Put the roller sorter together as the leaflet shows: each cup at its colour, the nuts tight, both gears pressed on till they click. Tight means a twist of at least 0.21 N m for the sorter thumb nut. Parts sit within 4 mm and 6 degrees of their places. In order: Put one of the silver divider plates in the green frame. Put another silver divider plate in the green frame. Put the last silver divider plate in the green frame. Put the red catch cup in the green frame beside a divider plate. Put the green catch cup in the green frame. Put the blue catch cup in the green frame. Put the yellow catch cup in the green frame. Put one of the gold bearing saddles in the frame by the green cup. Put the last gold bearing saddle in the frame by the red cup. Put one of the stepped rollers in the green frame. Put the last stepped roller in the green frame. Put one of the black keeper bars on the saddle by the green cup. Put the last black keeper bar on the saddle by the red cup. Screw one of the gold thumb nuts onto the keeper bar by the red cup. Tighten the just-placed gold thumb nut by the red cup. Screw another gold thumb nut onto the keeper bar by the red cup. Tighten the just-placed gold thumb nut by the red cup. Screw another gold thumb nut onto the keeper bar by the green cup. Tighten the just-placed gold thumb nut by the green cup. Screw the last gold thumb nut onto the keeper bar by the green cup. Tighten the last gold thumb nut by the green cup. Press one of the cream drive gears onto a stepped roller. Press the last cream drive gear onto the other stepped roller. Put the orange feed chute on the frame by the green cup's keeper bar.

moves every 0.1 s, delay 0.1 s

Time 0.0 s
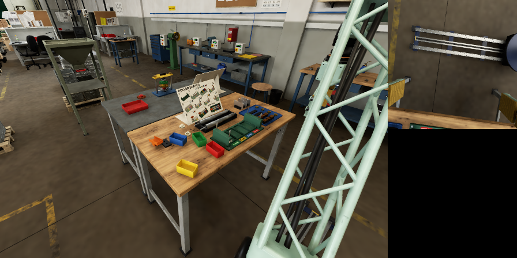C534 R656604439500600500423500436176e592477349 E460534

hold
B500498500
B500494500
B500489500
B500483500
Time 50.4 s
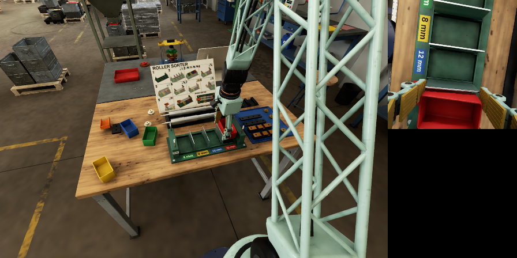C545 R539663411498599510475490596109e544473352 E485545

hold
hold
hold
R499502502500500500500
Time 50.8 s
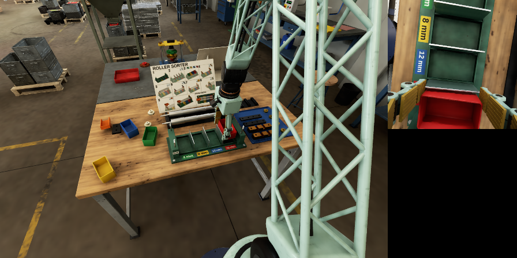C545 R539664411498600508475492596109e544474353 E485545

R499501502497500499500
R500501501494499498500
R500502500495499498500
R500505498497500498500
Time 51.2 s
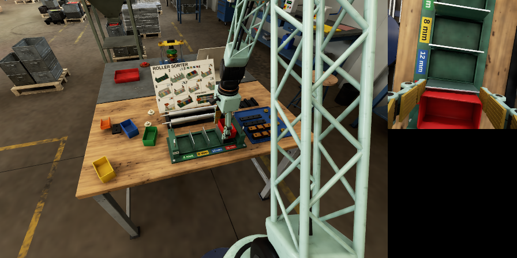C545 R539663412499600503474497596109e544475354 E485545

R500507498
R500500500499500500500
R500500499497500500500
hold
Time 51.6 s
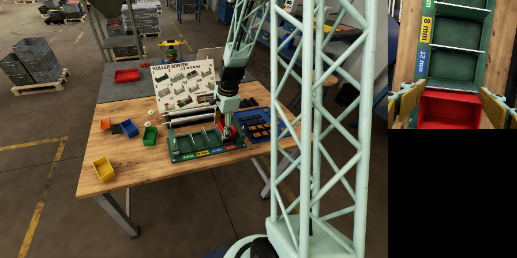C545 R539663412499600502474498597109e543475354 E485545

hold
hold
hold
hold
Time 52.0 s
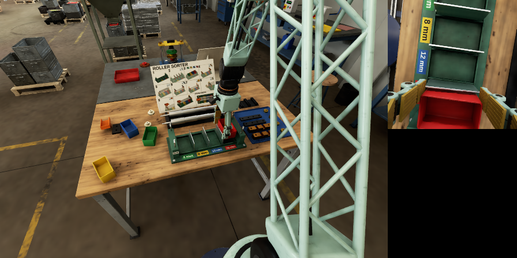C545 R539663412499600502474498597109e543475354 E485545

R501501498498500499500
hold
R500501500
R499501500
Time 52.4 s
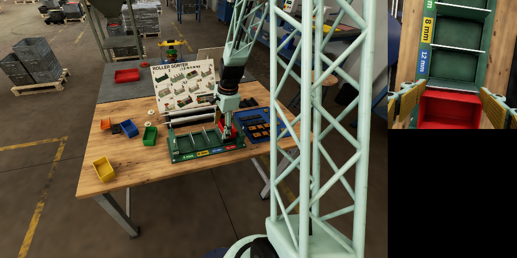C545 R539663412500600501474499597109e543475354 E485545

R498501499
R499501499
R500501501
R502501501
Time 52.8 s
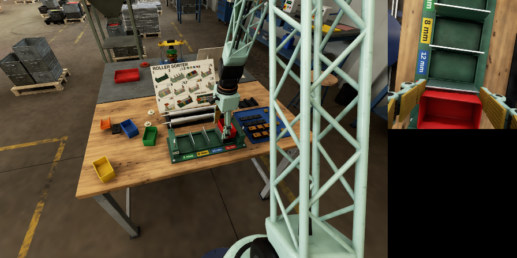C545 R539663412500600501474499597109e543475354 E485545

R502500500
R502501499
R501501498
R500500497
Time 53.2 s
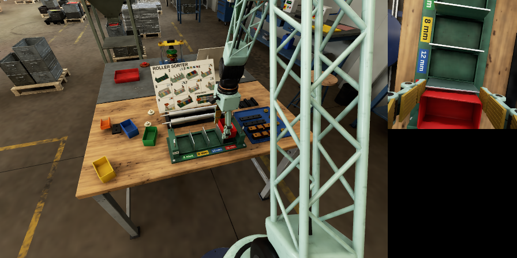C545 R539663412500600501474499597109e543475354 E485545

R499500497
hold
R498501499
hold
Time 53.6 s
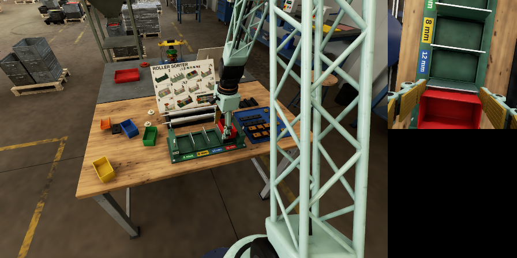C545 R539663411500600501474499597109e543475354 E485545

R499500500
hold
R499501500
R499501500
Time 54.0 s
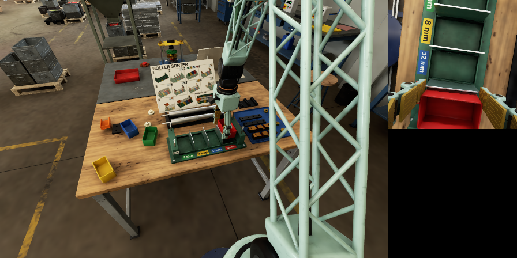C545 R538663412500600501474499597109e543475354 E485545

R500500501
R501500501
R502501501
hold
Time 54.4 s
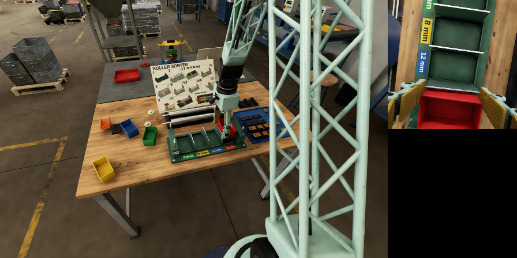C545 R539663412500600501474499597109e543475354 E485545

R501500501
R501500501
hold
R501501500
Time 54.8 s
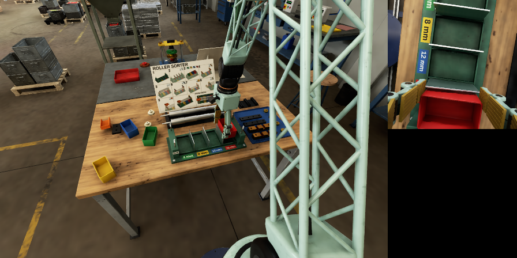C545 R539663412500600500474500597109e543475354 E485545

R502500500
R501500500
R500500499
R500500497
